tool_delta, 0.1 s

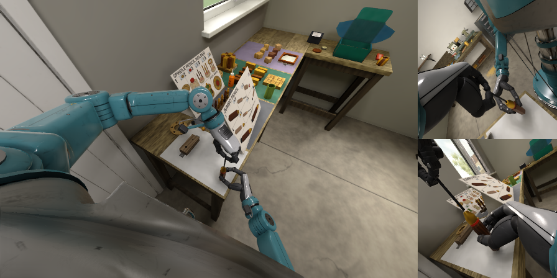R 64 597 264, -84 20 50, 50 -5 86, 17, tips 16 29 124, 23 61 125, 6 61 125. L 63 458 260, 8 100 -3, -76 8 64, 0, tips 18 -36 106, 20 -51 108, 6 -45 63. Base. Head 25 53. Camera 668, 0 80 60, 100 0 0

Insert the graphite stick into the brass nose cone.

R500500500500500500486t502521493i499488496m499491496 L500500504500500500501t501496498i501504497m500500500 B500500500 E499500
